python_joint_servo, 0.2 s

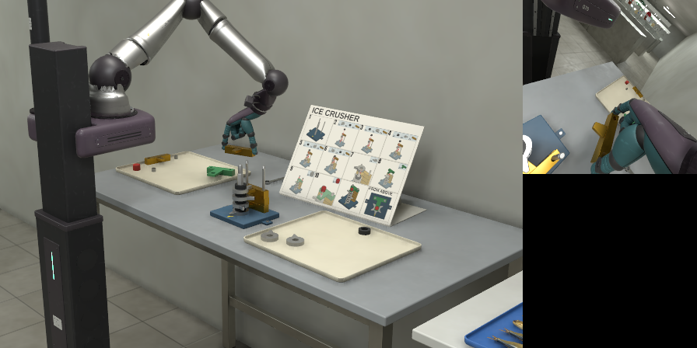R joints -2 59 -49 97 -122 -89 2, 409 -143 172, 0 0 -100, -28 96 0, 64, tips 15 -6 125, 16 101 125, 7 45 62, -10 42 56, -22 42 51. Torso joints 861. Base. Camera -1142 -1862 813, 66 69 -30, 72 -69 0
arm.servo_j([-0.040, 1.033, -0.861, 1.687, -2.131, -1.552, 0.041])
arm.gripper.move(0.064)
arm.move_thumb(0.015, -0.006, 0.125)
arm.move_index(0.016, 0.101, 0.125)
arm.move_middle(0.007, 0.045, 0.062)
arm.move_ring(-0.010, 0.042, 0.056)
arm.move_little(-0.022, 0.042, 0.051)
torso.move(0.861)
base.move(0.000, 0.000, 0.000)

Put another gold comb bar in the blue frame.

arm.servo_j([0.111, 1.021, -0.914, 1.652, -2.137, -1.619, 0.060])
arm.gripper.move(0.048)
arm.move_thumb(0.016, 0.026, 0.126)
arm.move_index(0.017, 0.069, 0.128)
arm.move_ring(-0.011, 0.042, 0.056)
arm.move_little(-0.021, 0.042, 0.051)
